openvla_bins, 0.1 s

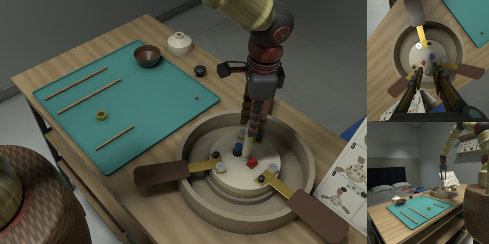R 164 4 882, 1 67 74, 0 -74 67, 28. Base. Camera 868, -1 -67 -74

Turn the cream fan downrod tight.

128 128 128 127 99 97 55 128 128 128
